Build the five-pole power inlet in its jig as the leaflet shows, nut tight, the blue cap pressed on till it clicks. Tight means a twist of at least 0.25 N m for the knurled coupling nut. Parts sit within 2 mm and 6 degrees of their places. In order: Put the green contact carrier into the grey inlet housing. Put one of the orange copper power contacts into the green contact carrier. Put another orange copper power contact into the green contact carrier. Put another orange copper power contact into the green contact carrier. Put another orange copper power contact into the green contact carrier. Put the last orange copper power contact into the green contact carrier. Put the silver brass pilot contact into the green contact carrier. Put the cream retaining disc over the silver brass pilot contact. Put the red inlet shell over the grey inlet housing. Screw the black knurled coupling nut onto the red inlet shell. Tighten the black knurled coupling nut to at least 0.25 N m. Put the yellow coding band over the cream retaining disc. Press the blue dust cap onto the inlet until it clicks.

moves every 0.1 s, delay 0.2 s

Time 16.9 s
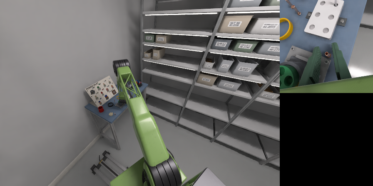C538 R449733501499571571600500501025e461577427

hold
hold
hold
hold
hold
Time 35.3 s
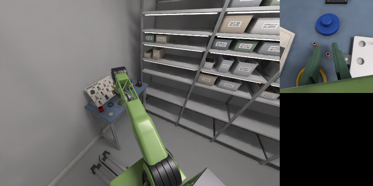C538 R432731538509569572599500487025e454594430

R500502500
hold
R500501500500500500475
hold
R500500500
hold
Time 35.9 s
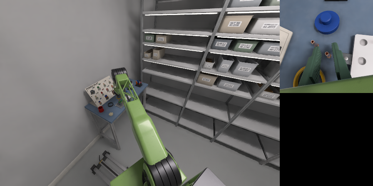C538 R432733538509569572599500487017e454596431

hold
hold
hold
hold
R499490497500501500500
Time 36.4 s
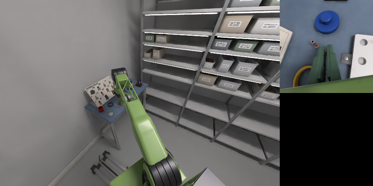C538 R432733538509569572599500487006e454596431

R498479493500503500500
R497473481500507500500
R495474469500510500500
R493475462500513499500
R492476460500514499500
R493478460499514499500
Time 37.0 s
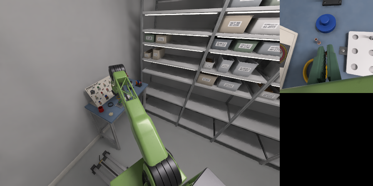C538 R430721528517568571597501476006e448582423

R494479462499514500500
R494483470500511500500
R496490479500507499500
R498495490499504499500
R500498496
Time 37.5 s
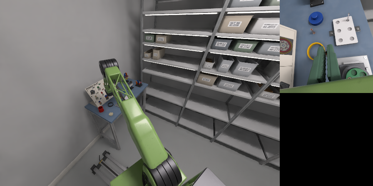C538 R426710508533568565589500455006e439571413

hold
hold
R505500491
R511500481
R514500474
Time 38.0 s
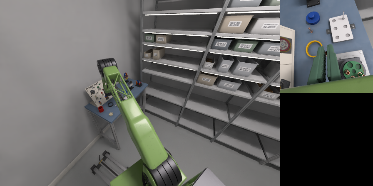C538 R427709507534569564588499453006e439569412

R514502474
R510510481
R505519491
R502520497
R500514499
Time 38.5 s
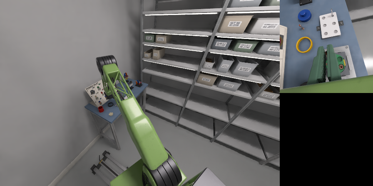C538 R433712496534568564588500453006e439567411

R500508500
R500508500
R500505500
hold
hold
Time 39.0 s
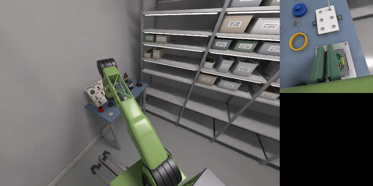C538 R433719495534568564588499453006e438571413

R500501500500500500510
R500501500500500500505
hold
hold
R500498500
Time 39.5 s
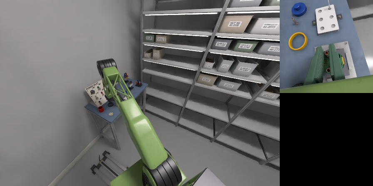C538 R433719495535568564588499453011e438571413

R500488500
R500478503
R498477516500496500500
R496484531500492500514
R496498542500489500500
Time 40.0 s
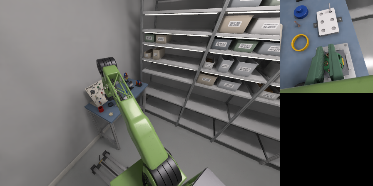C538 R433713497534568565589500454011e440566412

R494509547501488501500
R493516549501487501500
R493517548500487500500
R493516548500487500500
R492516548501486501500
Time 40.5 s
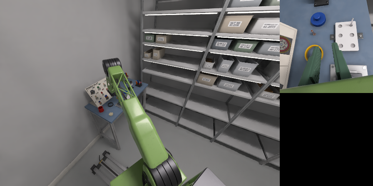C538 R430715520520568570596500473025e448576421

R493516547501487501500
R494516544501488500500
R495517531501491500500
R497515516500495501500
R498508506
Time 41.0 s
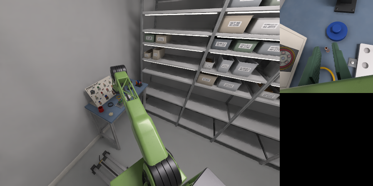C538 R426723545504568573600499495025e455593431

hold
hold
hold
R499508500
R499515500
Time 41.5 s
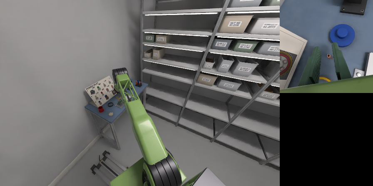C538 R426726547501568573600500498025e456596432

R500515500
R500509500
R500505499
hold
hold
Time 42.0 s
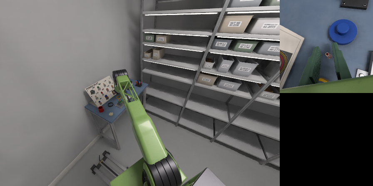C538 R426732547501568573600500498025e455601433

R500499500500500500475
R500500500
hold
hold
hold
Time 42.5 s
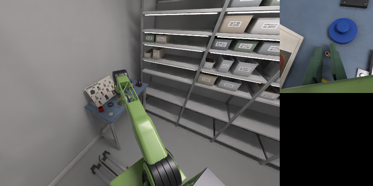C538 R426732547501568573600500498008e455601433

hold
hold
hold
R500488497
R500477491500499500500
R499474475
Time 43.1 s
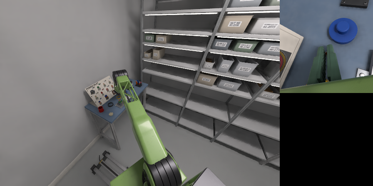C538 R426732547501568573600500498006e455599432

R499480460500499500500
R499482452
R501482450500499499500
R501483450
R499484450499499500500
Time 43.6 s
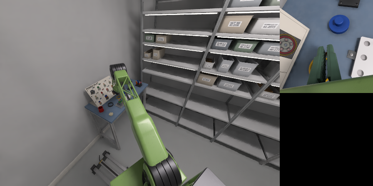C538 R425720529500568574600500500006e453578424

R499484451499499500500
R500484454500499500500
R500488463500499500500
R500492474
R501496487
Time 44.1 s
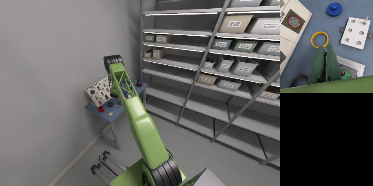C538 R425711502498568574600500503006e449562414

hold
hold
hold
R508500495
R516501490
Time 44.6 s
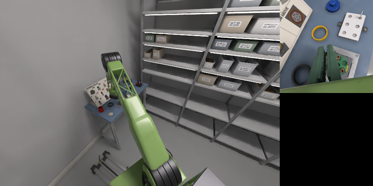C538 R425709497498568573600500503006e449560412

R520502488
R518506489
R511513494
R504519498
R500517500
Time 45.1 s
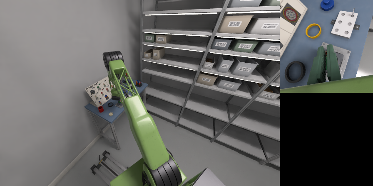C538 R433711492498568573600500503006e452560414

R500511500
R500506500
R500506500
hold
R500502500
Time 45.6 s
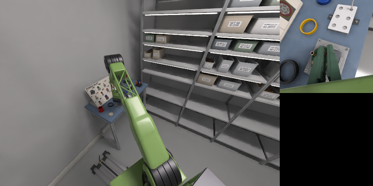C538 R434718492498568573600500503006e451565416

hold
hold
R500502500499500500510
R500502500499500500505
hold
hold
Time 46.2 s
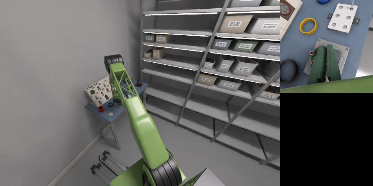C538 R434719492498568573600500503011e451565417

R500494500
R500484500
R504476506
R511475517500501500500
R518485528500503500514
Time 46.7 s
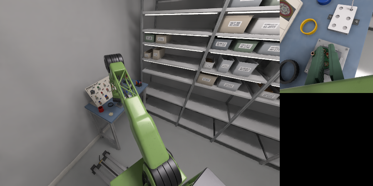C538 R435713493498568573600500503011e453560415

R523500535500504500500
R525509539500504500500
R526512539499504500500
R525511538499504500500
R525511539500504500500
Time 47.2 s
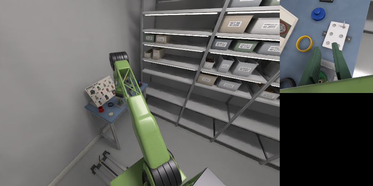C538 R445712510502569573600500497025e463564422

R525512538500505500500
R525511537500505500500
R519512529500503500500
R512514518
R505512507
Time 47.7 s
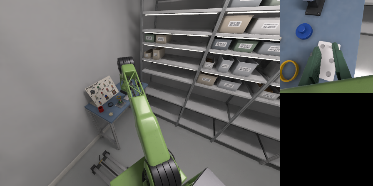C538 R459719532508570571599500489025e473575431

hold
hold
R500500500500501500500
hold
hold
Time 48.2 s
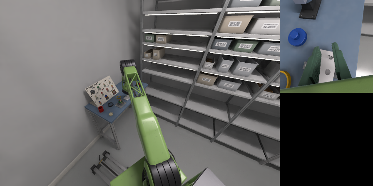C538 R461722534508569571599500488025e473579432

hold
R500507499
R500515499
R500516500
R500511500
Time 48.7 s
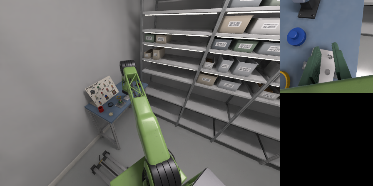C538 R461725533509570571599500488025e473581433

R500505499
hold
hold
R500500500500500500475
hold
hold
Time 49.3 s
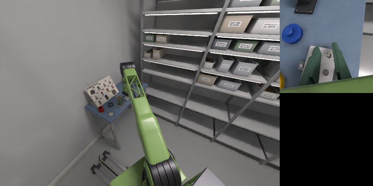C538 R461728533509569571599500488025e473584434

hold
hold
hold
hold
hold
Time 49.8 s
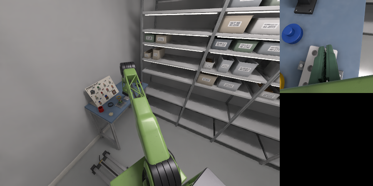C538 R461728533509570571599500488003e473584434

R497488497
R492478493500499500500
R482475481
R473481471500499500500
R467483466500499500500
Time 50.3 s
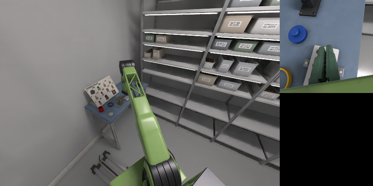C538 R457721529508569571599500489003e470576430

R466484464500499500500
R467485465500499500500
R467486465500498500500
R467485466
R469486467499499499500
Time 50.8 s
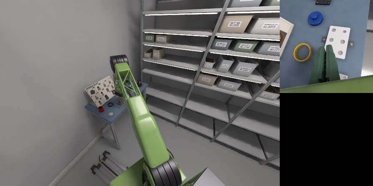C538 R439712510506569572600500492003e456564419

R475489474
R483493482500499500500
R492497491
hold
hold
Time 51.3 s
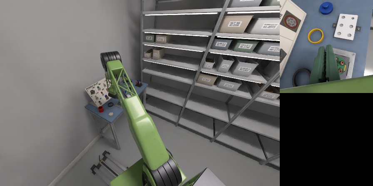C538 R427707497505569572600500493003e448558411

R500500501
R500500499
R505500491
R509502483
R508510485
R504520493
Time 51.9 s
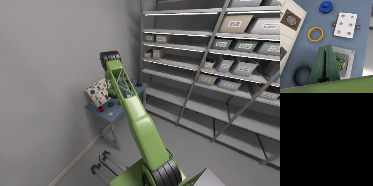C538 R429707494505569572600500493003e448557410

R501520499
R500513500
R500509499
R500508500
hold
